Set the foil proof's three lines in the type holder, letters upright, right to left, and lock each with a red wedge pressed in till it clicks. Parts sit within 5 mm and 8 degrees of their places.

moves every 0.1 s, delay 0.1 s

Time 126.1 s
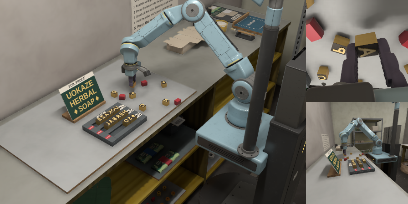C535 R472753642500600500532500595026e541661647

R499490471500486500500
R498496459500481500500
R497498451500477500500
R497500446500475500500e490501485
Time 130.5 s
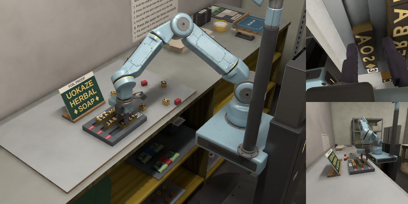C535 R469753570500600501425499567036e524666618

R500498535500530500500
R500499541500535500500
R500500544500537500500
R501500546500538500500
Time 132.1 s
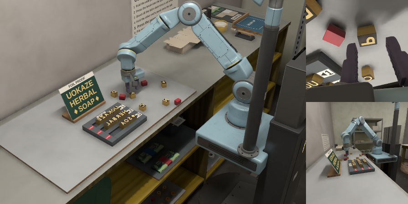C535 R469756632501600500583500556037e537659637

hold
hold
R500505500
R500511500
R500514500
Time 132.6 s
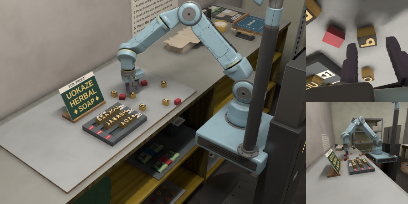C535 R469757632500600500582500557037e536660637

R500513499e496507504
R500508500
hold
hold
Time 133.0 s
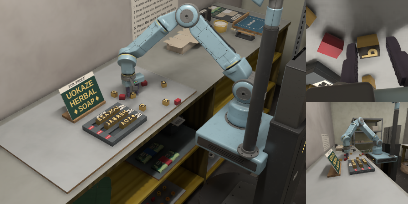C535 R469762632501600500582500557037e534663638

R500500499500500500462
hold
hold
hold
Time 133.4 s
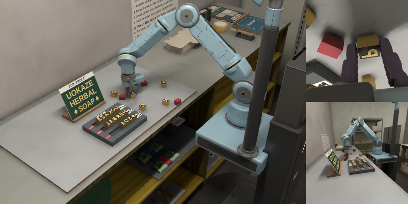C535 R469762632500600500582500557026e534662638

hold
hold
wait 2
R500488500
R500476500
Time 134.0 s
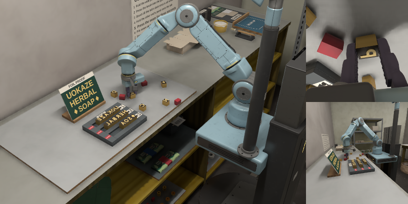C535 R469762632500600500582500557026e534662638

R500471498500498500500
R499475494500495500500
R499482484500487500500
R498489473500479500500
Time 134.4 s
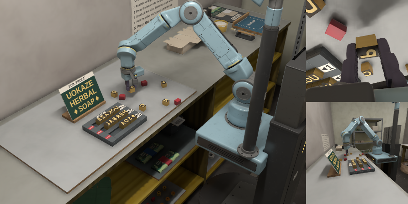C535 R469752631500600500580500560026e538658636

R497496463500472500500
R497499455500465500500
R497500451500462500500e490505490
R496500451500462500500e488506490
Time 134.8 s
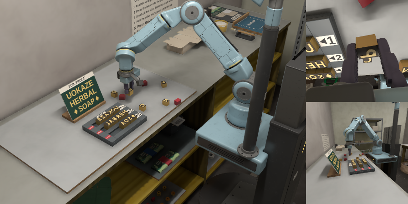C535 R468749615500600500549500587026e537657632

R496499451500462500500e487507487
R496500451500462500500
R496500451500462500500
R497500451500462500500
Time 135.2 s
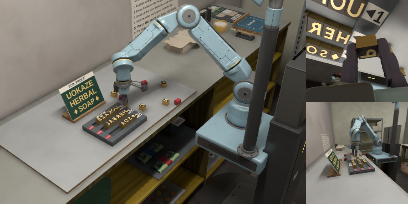C535 R467749594500600500493500600026e531660626

R497501451500462500500
R497502453500463500500
R497503460500469500500
R498504468499475501500
